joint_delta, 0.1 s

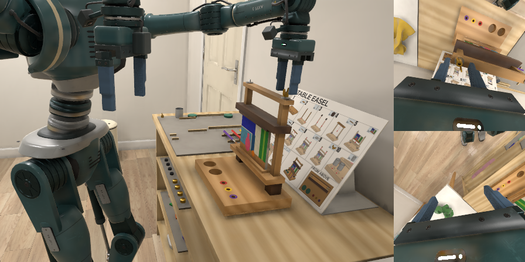R joints -12 125 25 134 122 -74 51, 302 -265 353, 0 0 -100, 0 100 0, 110. L joints 97 3 -84 44 -90 99 -104, 593 45 337, 0 -1 -100, -57 82 0, 44. Torso joints 484. Base. Camera 565 -769 483, -23 92 -33, 97 25 4

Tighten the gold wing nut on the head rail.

L498503498506500496803500 B500500500
